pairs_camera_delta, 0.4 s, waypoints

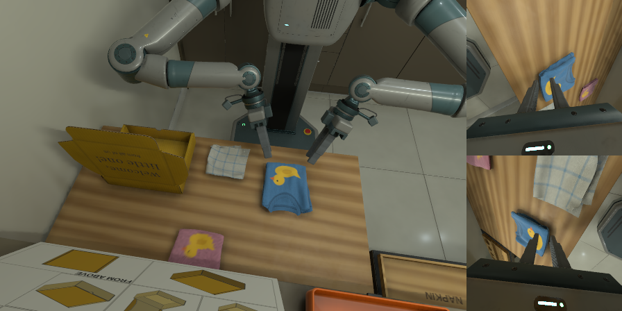R 115 -14 906, 28 85 44, 8 -48 87, 30. L 261 5 896, -41 76 50, -12 49 -86, 30. Base. Camera 835, 1 -52 -85

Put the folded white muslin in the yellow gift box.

R: position x=-39 y=-20 z=-20 rotation rx=+3.1 ry=-14.9 rz=-6.5 grip=+4 | L: position x=+9 y=-14 z=-22 rotation rx=+7.9 ry=+3.7 rz=-5.2 grip=+6 | base forward=+0 left=+0 turn_left=+0.0
